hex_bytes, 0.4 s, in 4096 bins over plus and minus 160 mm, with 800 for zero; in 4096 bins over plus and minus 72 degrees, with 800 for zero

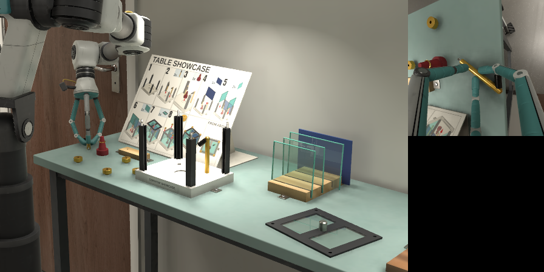R -354 623 2035, 9 88 -46, -15 47 87, 18, tips 0 -23 200, 10 5 198, -10 5 198. Base. Camera 637, 0 28 96, 100 -1 0

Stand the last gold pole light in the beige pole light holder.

800800800800800800FD08008008007FA8117FA7FF810802800800800
